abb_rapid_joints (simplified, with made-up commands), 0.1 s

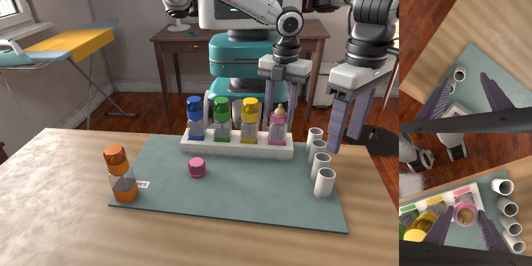R joints 115 -13 -115 92 -63 61 118, 332 112 142, 1 0 -100, 44 90 0, 52. L joints 107 36 -108 80 -75 85 -92, 540 230 211, 0 0 -100, 73 -68 0, 64. Torso joints 373. Base. Camera 1050 57 558, -80 -21 -56, -21 98 -7
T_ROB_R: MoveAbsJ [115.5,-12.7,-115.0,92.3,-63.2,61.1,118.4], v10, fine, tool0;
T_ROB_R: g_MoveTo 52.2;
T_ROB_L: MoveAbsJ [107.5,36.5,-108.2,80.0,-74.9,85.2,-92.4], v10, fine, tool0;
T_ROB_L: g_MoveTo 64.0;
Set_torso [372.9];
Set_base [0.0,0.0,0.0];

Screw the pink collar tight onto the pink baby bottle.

T_ROB_R: MoveAbsJ [115.4,-12.8,-115.1,92.3,-63.2,60.9,119.1], v10, fine, tool0;
T_ROB_R: g_MoveTo 65.2;
